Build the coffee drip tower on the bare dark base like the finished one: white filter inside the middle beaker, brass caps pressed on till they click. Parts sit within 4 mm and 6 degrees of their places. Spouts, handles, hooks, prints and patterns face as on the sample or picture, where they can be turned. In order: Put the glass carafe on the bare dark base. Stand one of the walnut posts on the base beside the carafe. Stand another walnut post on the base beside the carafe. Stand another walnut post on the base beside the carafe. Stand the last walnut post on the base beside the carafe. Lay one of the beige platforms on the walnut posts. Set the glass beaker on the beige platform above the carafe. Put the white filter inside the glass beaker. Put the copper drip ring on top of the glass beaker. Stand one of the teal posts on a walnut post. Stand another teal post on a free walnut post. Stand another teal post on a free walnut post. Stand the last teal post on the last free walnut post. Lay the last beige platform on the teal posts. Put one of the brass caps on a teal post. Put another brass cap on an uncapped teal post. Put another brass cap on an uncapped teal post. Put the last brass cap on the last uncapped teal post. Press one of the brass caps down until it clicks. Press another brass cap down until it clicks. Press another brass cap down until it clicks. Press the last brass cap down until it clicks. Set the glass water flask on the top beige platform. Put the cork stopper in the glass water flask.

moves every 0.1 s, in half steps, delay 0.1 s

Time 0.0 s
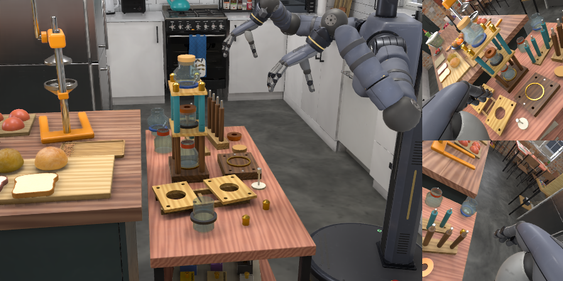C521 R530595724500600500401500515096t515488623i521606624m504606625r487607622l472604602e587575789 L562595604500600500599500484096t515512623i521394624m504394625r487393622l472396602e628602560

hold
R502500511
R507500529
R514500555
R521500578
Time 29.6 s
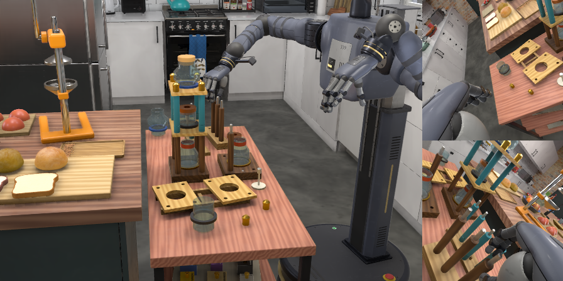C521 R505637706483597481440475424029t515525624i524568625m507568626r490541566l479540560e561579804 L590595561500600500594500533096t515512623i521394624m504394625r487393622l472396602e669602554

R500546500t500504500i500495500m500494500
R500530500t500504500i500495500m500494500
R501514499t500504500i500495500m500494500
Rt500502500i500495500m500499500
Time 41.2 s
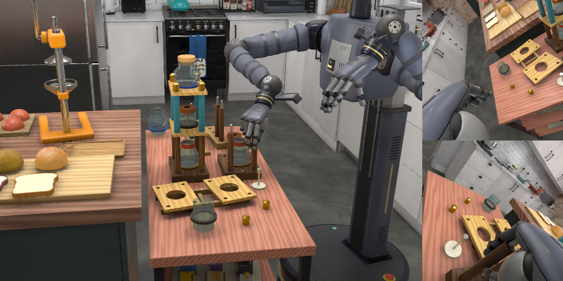C521 R537647619484596479456474414015t514532623i524564626m506559625r490543556l478541551e526592724 L590595561500600500594500533096t515512623i521394624m504394625r487393622l472396602e669601554

R500442500t500487501i500512499m500515500r500499502l500500503
R500434500t501490501i500510499r500498506l500499503
R500432500t501493501r500499504l501498506
R500434503m501503500l500499504
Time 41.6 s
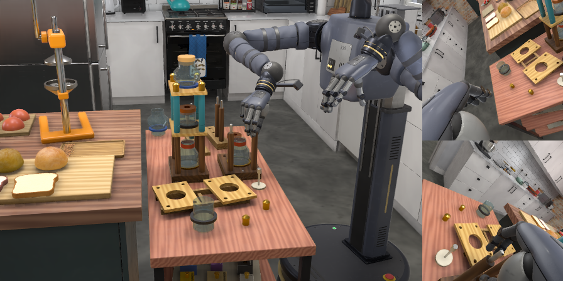C521 R537634618484596479456473414038t514521624i524574625m506573625r490541560l478541554e525585724 L590595561500600500594500533096t515512623i521394624m504394625r487393622l472396602e669601554

R498446510500502500500r500500502l500500503
R492462524500504500500t500499500i499499500l500500502
R480474550499506499500r500500502
R470482578500506497500r500500502
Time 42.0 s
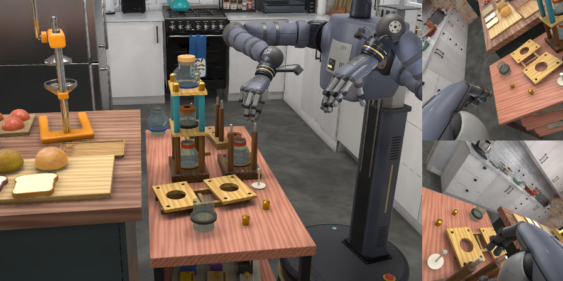C521 R536624622483596479454473415040t515520624i524575625m507574625r490541562l478540558e525577727 L590595561500600500594500533096t515512623i521394624m504394625r487393622l472396602e669601554

R465486596500506497500r500500502l501500501
R463488600499506499500r500500502e511484608
R464492601500506500500
R464494601501506499500r500499501l500499501
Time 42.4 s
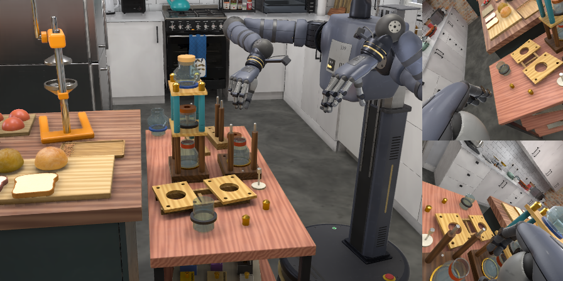C521 R528621643483596479449473418040t515519624i523574625m507574625r490541565l479540559e525574748 L590595561500600500594500533096t515512623i521394624m504394625r487393622l472396602e669602554

R464496601500506497500r500499501
R464496601500506497500
R464498601501506499500
R463500600500506500500
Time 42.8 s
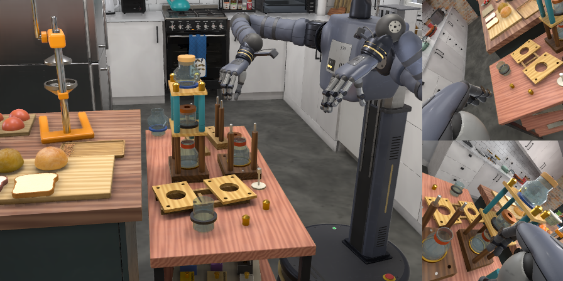C521 R520620666483597480445474420040t515519624i523574625m507574625r490540566l478539560e534573773 L590595561500600500594500533096t515512623i521394624m504394625r487393622l472396602e669601554

R462500598499506499500
R463502597500506497500e569496581
R467508583501506499500
R474514564500506500500
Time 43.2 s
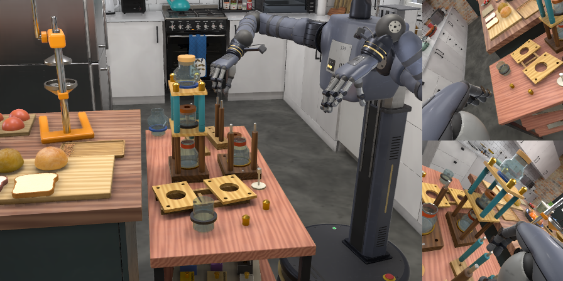C521 R512620688483597480441474423040t515519624i523574625m507574625r490540566l478539560e548573793 L590595561500600500594500533096t515512623i521394624m504394625r487393622l472396602e669602554

R484522536
R494524514501502499500
R499514501501502499500
R500506500
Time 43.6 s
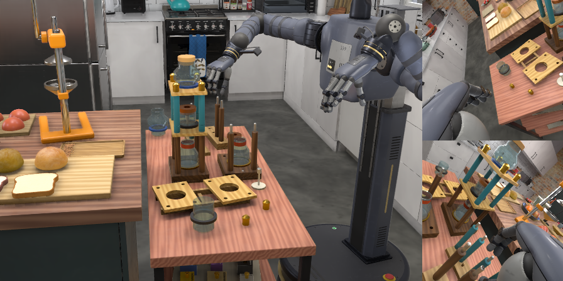C521 R509624695483597481439474425040t515519624i523574625m507574625r490540566l478539560e554575799 L590595561500600500594500533096t515512623i521394624m504394625r487393622l472396602e669601554

hold
hold
R500524500t500504500i500497500m500496500
R501550499t500505500i500496500m500495500
R501564499t500505500m500495500
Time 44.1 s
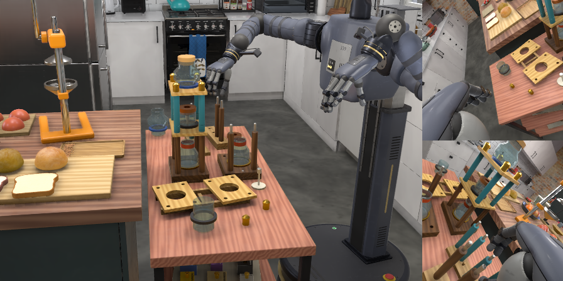C521 R509625695483597481439474425040t515519624i523574625m507574625r490540566l478539560e554576799 L590595561500600500594500533096t515512623i521394624m504394625r487393622l472396602e669601554

R500566500500500503500t500505500i500496500m500495500
R500564500t500504500i500496500m500495500
R500558500t500504500i500496500m500495500
R500544500t500504500i500496500m500495500
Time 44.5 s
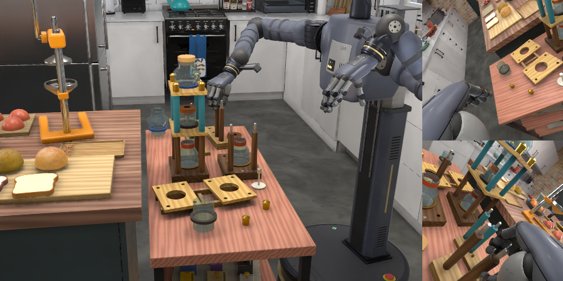C521 R509641694482597481440474425026t515526624i523568625m506567625r490540566l478539560e553581798 L590595561500600500594500533096t515512623i521394624m504394625r487393622l472396602e669601554

R500528500t500504500i500496500m500495500
R500514500t500504500i500496500m500495500
Rt500504500i500496500m500495500
Rt500499500i500496500m500500499
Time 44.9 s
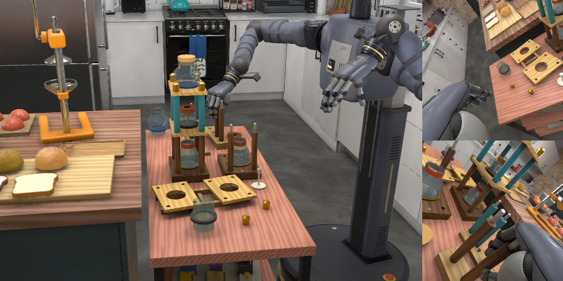C521 R509648694482596481440474425017t515531625i523563625m507561626r490540566l478539560e552584797 L590595561500600500594500533096t515512623i521394624m504394625r487393622l472396602e669601554

Ri500498500m500500499
Rt501506499m500496499
R500498500t501511497i500497498m499494498r500501498l501501498
R500484500r500500497
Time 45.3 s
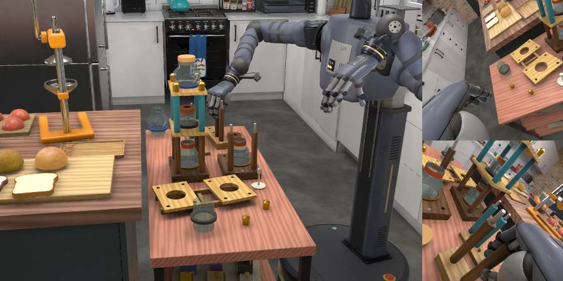C521 R509648694482596481440474425016t515531625i524561626m507561625r490540566l478539560e552584797 L590595561500600500594500533096t515512623i521394624m504394625r487393622l472396602e669601554

R500468500t500508498r500500497l501501497
R500454500m500495498r500500497e503476503
R496446496500498500500r500500497l501500498e500470503
R478438482500496500500i499497500r500500497l500500498
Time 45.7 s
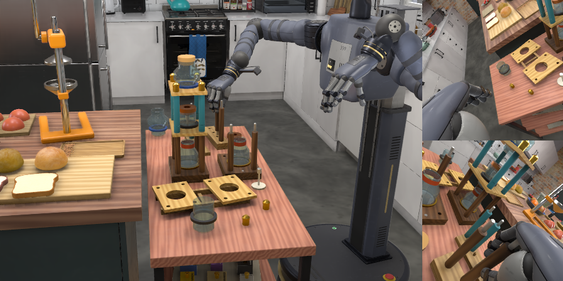C521 R509640694482596481440474425014t515532624i524561625m506560625r490541562l479540557e552581797 L590595561500600500594500533096t515512623i521394624m504394625r487393622l472396602e669601554

R465436464501494499500
R467442439500492500500r500501497l500500498
R476456419500492500500
R496474408500492500500t500508498r500501498l500501498
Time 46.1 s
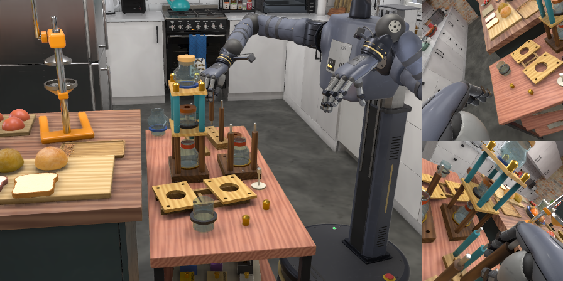C521 R503629686483597480443474422014t515532624i524561625m506560625r490541559l479540554e546575791 L590595561500600500594500533096t515512623i521394624m504394625r487393622l472396602e669601554

R514492402500492500500
R527510404500494500500e451506421
R535524407499494501500r500501499l500501498e458514422
R539534412499492501500
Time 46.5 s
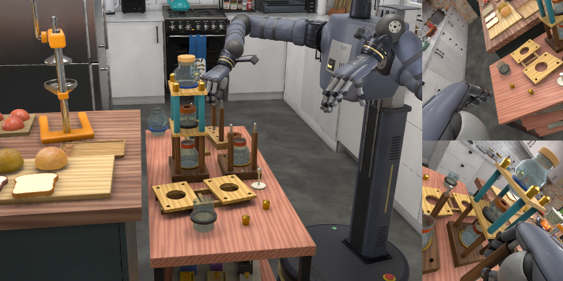C521 R506627663485597480448475418014t515532624i524561625m506560625r490541557l478541553e534574774 L590595561500600500594500533096t515512623i521394624m504394625r487393622l472396602e669601554

R537538419500494500500
R531538438499494501500
R521536460499494501500
R510532481i499496499r500501499
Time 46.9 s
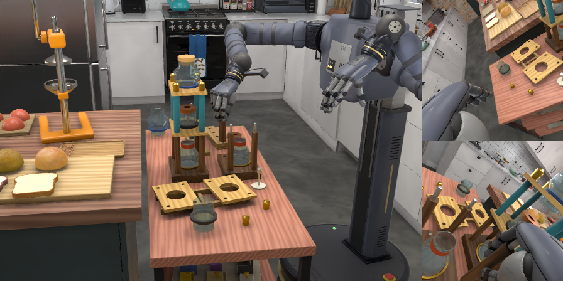C521 R513636647486597479452474416014t515532624i524561625m506560625r490542557l478542551e528581758 L590595561500600500594500533096t515512623i521394624m504394625r487393622l472396602e669601554

R503528495
R501516501
hold
hold
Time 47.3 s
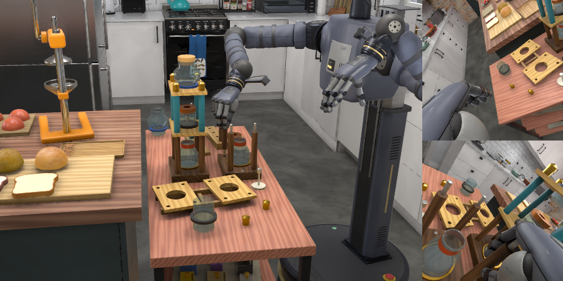C521 R514640645486597478453474416014t515532624i523561625m506560625r490543556l478542551e527585755 L590595561500600500594500533096t515512623i521394624m504394625r487393622l472396602e669601554

R501506501499500501500
R501512504t499509498
R500514503
R499514501
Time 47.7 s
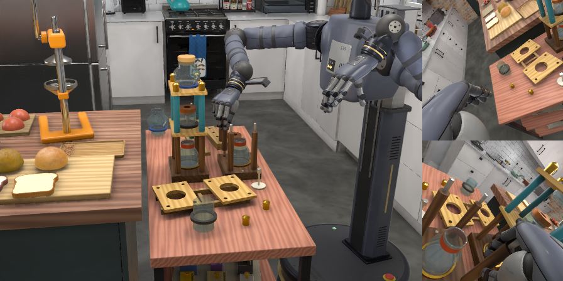C521 R514642645485596478453473416014t515532625i523561625m506560625r490543556l478542551e527586756 L590595561500600500594500533096t515512623i521394624m504394625r487393622l472396602e669601554

R500512500
R501508501
R501506501
R500506500t500510496m500493497
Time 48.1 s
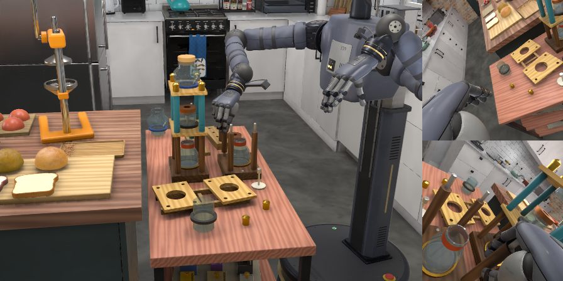C521 R514644645485596477453473416013t514533625i523561625m506560625r490543556l478542551e528588756 L590595561500600500594500533096t515512623i521394624m504394625r487393622l472396602e669601554

Rt500511496i500495498
hold
R501506501
R500516503i499496499
R500526503
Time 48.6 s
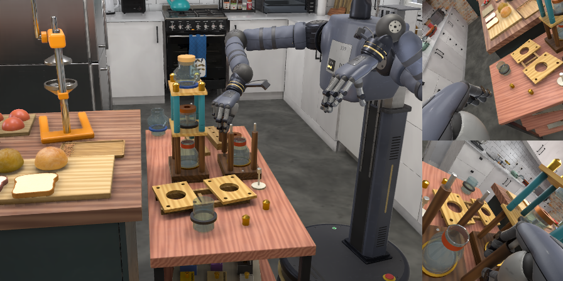C521 R514644645485596477453473416013t514533624i524561625m506560625r490543556l478542551e528588756 L590595561500600500594500533096t515512623i521394624m504394625r487393622l472396602e669602554

R498536504
R498544507
R498550507501500499500t502510498
R497554505
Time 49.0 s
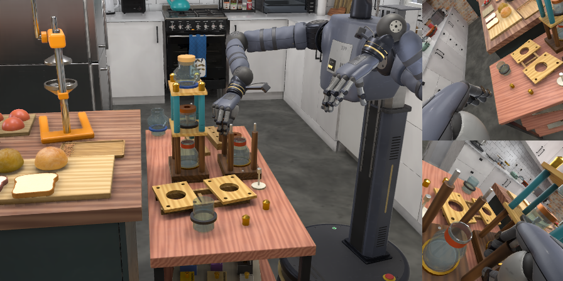C521 R515647646484596476454472416012t514534624i524561625m506560625r490543556l478542551e528591756 L590595561500600500594500533096t515512623i521394624m504394625r487393622l472396602e669601554

R497548505
R497550505
R497550505
hold
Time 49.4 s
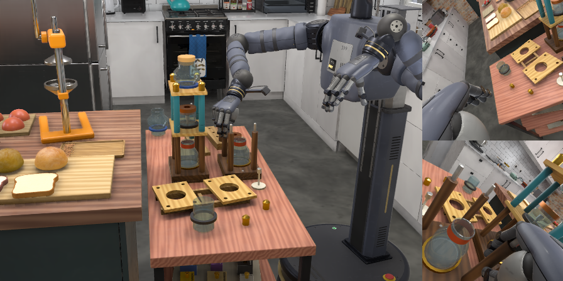C521 R514648646484595475454470416012t515534624i524562625m506560625r490543556l478542551e528592757 L591595562500600500594500533096t515512623i521394624m504394625r487393622l472396602e669602554

hold
R497524503t501505498i500498499m500497499
R500504500t500501500i500499500m500499500
R500500497t500498500i500501500m500501500
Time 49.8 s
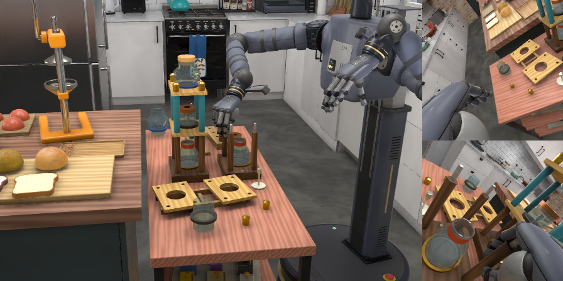C521 R514648646485596476454472416013t515534624i524563625m506561626r490543556l478542551e528592757 L590595561500600500594500533096t515512623i521394624m504394625r487393622l472396602e669602554

R500498500t500497500i500502500m500502499
R501484501t500496500i500504500m500504500
R500466500t500492500i500508500m500509500r500499502l500499501
R500448500t500489501i499511500m500513500r500500504l501497503e496458501
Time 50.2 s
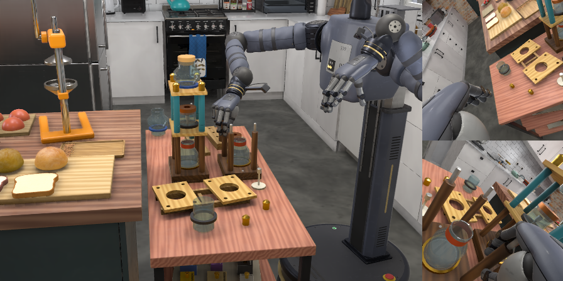C521 R514646646485596477454473416021t515530624i524566625m506564625r490543556l478542551e528590756 L590595561500600500594500533096t515512623i521394624m504394625r487393622l472396602e669601554

R500438500t500491500i499507500m500509500r500499504l501498505
R500434500i500503500r500498506
R501436501r500498505l500500502
R501442504500498500500r500499504l500501503
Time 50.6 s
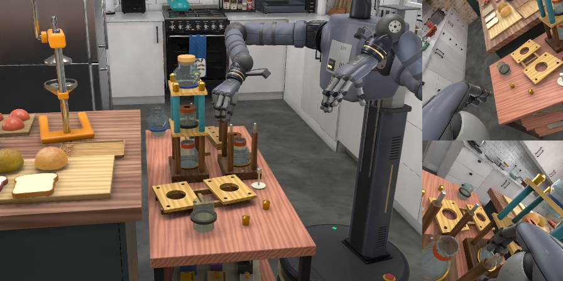C521 R514634646485596477454473416040t515520624i523574625m506575625r490542561l479539555e527581757 L590595561500600500594500533096t515512623i521394624m504394625r487393622l472396602e669601554

R499450514500496500500
R498458540501494499500r500500502l500500503
R496466565501490499500
R495476585500490497500
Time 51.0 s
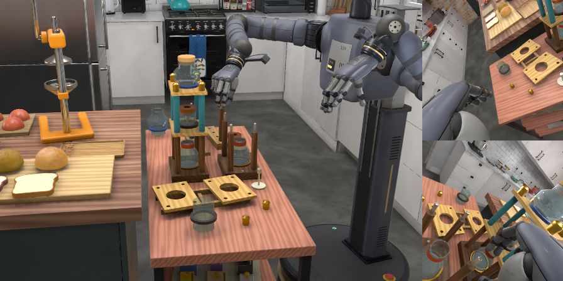C521 R514621652486596477457473414040t515520624i524574625m506575626r490540565l478540559e529573762 L590595561500600500594500533096t515512623i521394624m504394625r487393622l472396602e669601554

R494484596500490497500
R494494599500488500500e556486590
R494502593500488500500e556494578
R495512576501490499500
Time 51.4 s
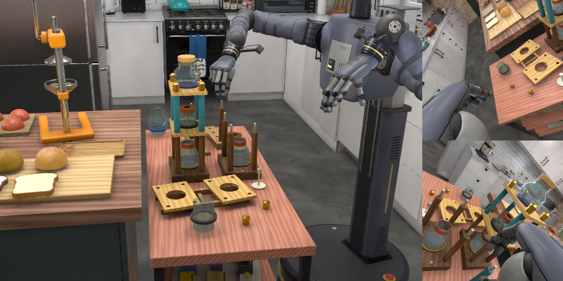C521 R513619673489596476464473411040t515520624i524574625m506575626r490540566l478539559e539569782 L590595561500600500594500533096t515512623i521394624m504394625r487393622l472396602e669601554

R495522555501492499500e534500542
R497526527501494499500e513484512
R498524510e502468496
R499516501e499474496
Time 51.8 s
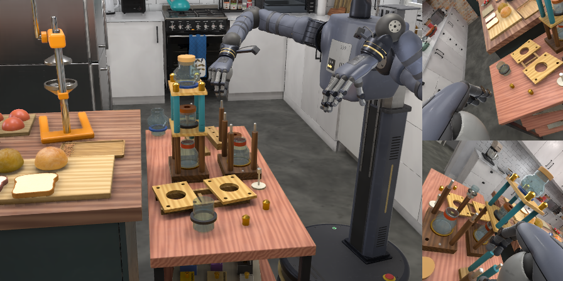C521 R512622683490596475468473409040t515520624i524574625m506575626r490540566l478539559e547568792 L590595561500600500594500533096t515512623i521394624m504394625r487393622l472396602e669601554

R500506500
hold
R500500503500498500500
hold
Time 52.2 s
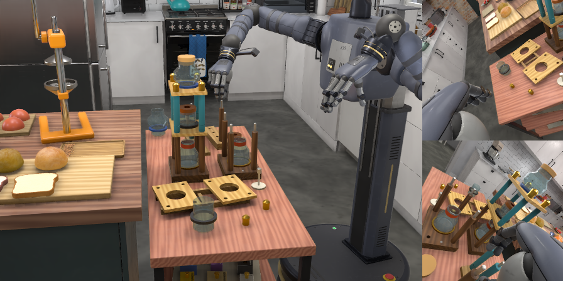C521 R512625683491597476469474409040t515520624i524574625m506575626r490540566l478539559e547565791 L590595561500600500594500533096t515512623i521394624m504394625r487393622l472396602e669601554

hold
R500524497t500504500i500495500m500495500
R500550497501502501500
R500564497t500504500i500495500m500494500
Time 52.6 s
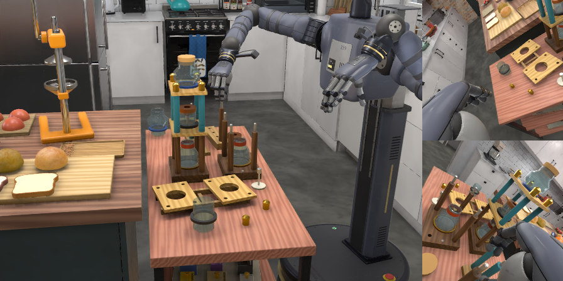C521 R512628683491597476469474409036t515521624i524572626m506572626r490540566l478539559e546566790 L590595561500600500594500533096t515512623i521394624m504394625r487393622l472396602e669601554

R501568499t500504500i500494500m500494500
R500566500i500495500m500494500
R499558501t500503500i500494500m500494500
R500544500t500503500i500494500m500494500
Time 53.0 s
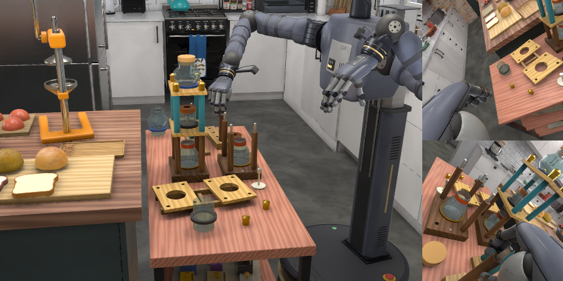C521 R512643683490597476469474409024t515526624i524565626m506565626r490540566l478539559e543572788 L590595561500600500594500533096t515512623i521394624m504394625r487393622l472396602e669601554

R500530500t500504500i500494500m500494500
R501514501i500494500m500494500
R501504501t500504500i500494499m500494499
Rt500501500i499498499m500498499
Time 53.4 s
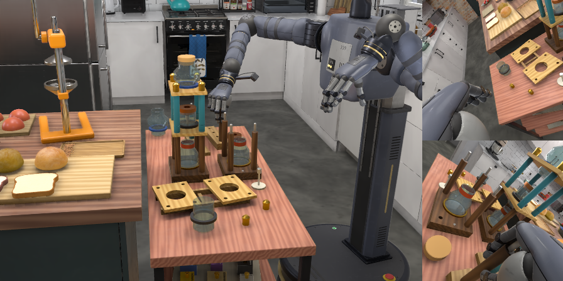C521 R512648683490597476469474409016t515529624i524559626m506559626r490540566l478539559e543576787 L590595561500600500594500533096t515512623i521394624m504394625r487393622l472396602e669601554

Rt501505499i499497499m500497498r500500499
Rt501510497i498496498m499495497r500500497l501500497
R500500500t501512497i499494498m499494497
R500486500t501511497r500500497
R500470500t501509498m500494498r500500497l501500498
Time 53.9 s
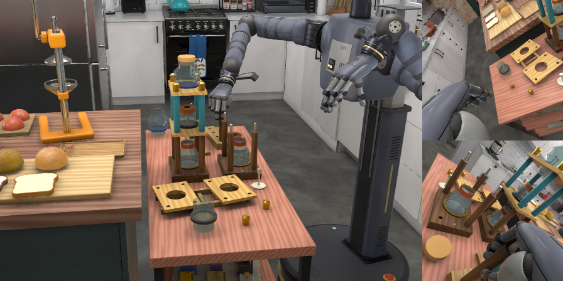C521 R512648683490597476469474409013t515530624i524558625m506558625r490540564l479539557e543577787 L590595561500600500594500533096t515512623i521394624m504394625r487393622l472396602e669602554

R500458500t500507498m500495498l500500498e505468506
R503454497r500500497l500500498e504468502
R512456481t500508498i499495499l500500498
R523466463i499496499m500496498r499500497l500501498
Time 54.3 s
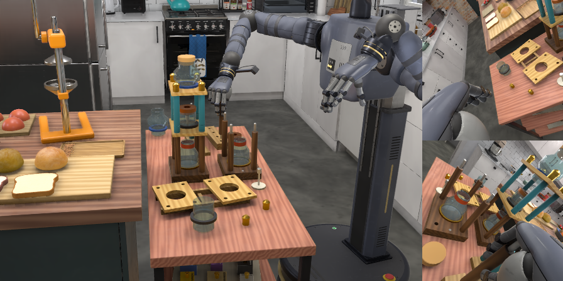C521 R512640682490597476469474409013t515529624i524557625m506558626r491540561l479539555e543571788 L590595561500600500594500533096t515512623i521394624m504394625r487393622l472396602e669601554

R533476441
R544482423
R552488414t501509498r500501499l500501499
R552496414
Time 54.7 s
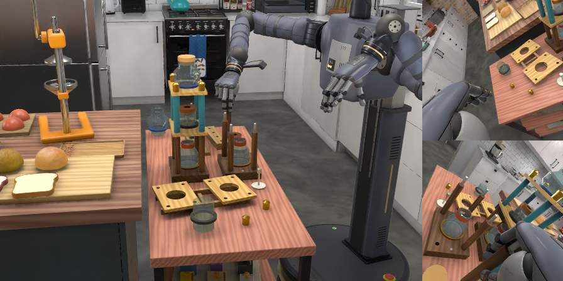C521 R518634672490597476469475409013t515529624i524557626m506558626r490540558l478540553e538572781 L590595561500600500594500533096t515512623i521394624m504394625r487393622l472396602e669601554

R550502418
R547508426r500502499e465522421
R534518445
R519524467
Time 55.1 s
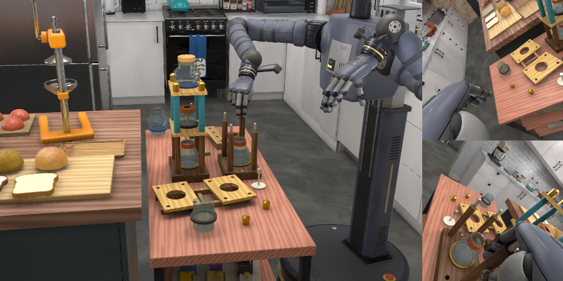C521 R531634652490597477469475408013t515530624i524557626m506558626r490542557l478541552e529577764 L590595561500600500594500533096t515512623i521394624m504394625r487393622l472396602e669601554

R509526486
R503526497
R500516503
hold
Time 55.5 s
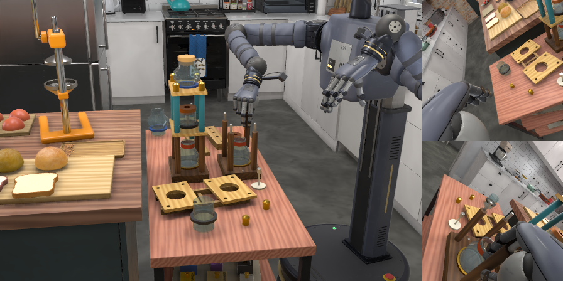C521 R534640647490597476469474409013t515530624i524557626m506558626r490543557l478541552e528583758 L590595561500600500594500533096t515512623i521394624m504394625r487393622l472396602e669601554

hold
R500500500
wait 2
R500504500
R500510500497500500500
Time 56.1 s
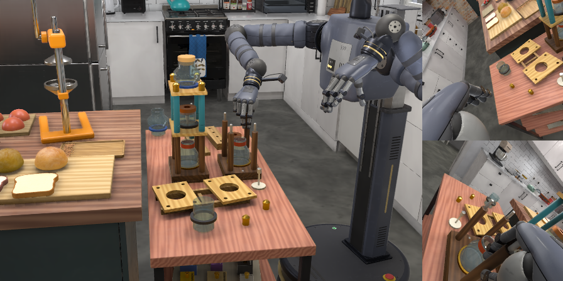C521 R533640647490597476469474409013t515530624i524557626m506558626r490543557l478541552e528583758 L590595561500600500594500533096t515512623i521394624m504394625r487393622l472396602e669601554

R500514500
R500514500
R500510500
R500506500
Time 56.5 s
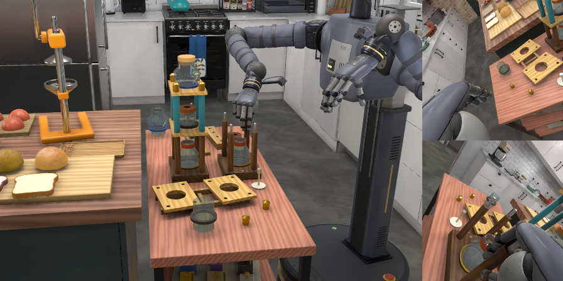C521 R533643647490596475469473409013t515530624i524557626m506558626r490543557l478541552e528586759 L590595561500600500594500533096t515512623i521394624m504394625r487393622l472396602e669601554

Rt501510497i499495498
R500506500t501511497i499494498m500495498l500501499
Rt501512497m500494498
hold
R499506501r500500499
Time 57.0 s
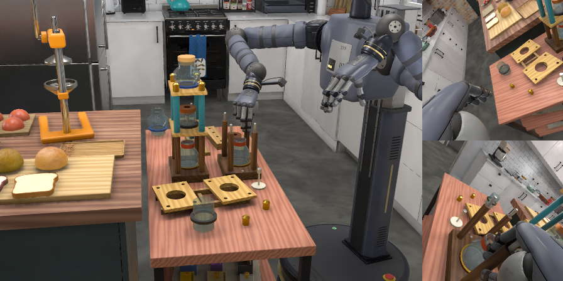C521 R533643647490596475469473409013t515530624i524557626m506558626r490543556l478542551e528586759 L590595561500600500594500533096t515512623i521394624m504394625r487393622l472396602e669602554

R500518503
R498534504
R498544507
R498550507
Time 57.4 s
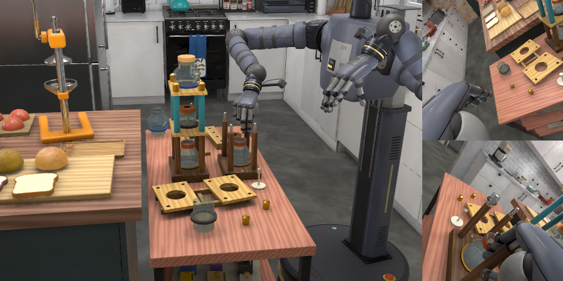C521 R533645647490596474469472409012t515531624i524558626m507558626r490543556l478542551e528588759 L590595561500600500594500533096t515512623i521394624m504394625r487393622l472396602e669601554

R497552505
R497544505
R497544505
R496544504
